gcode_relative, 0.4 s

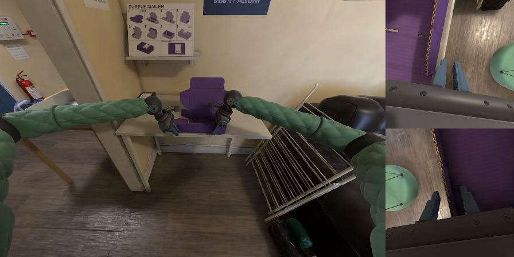R 736 -89 29, 0 35 -94, 100 0 0, 40. L 706 122 29, 13 -46 -88, -99 0 -15, 14. Base. Camera 149 5 501, 78 4 -62, 5 -100 0

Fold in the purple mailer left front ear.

T1 G91 G1 X-0.3 Y0.1 Z-7.0
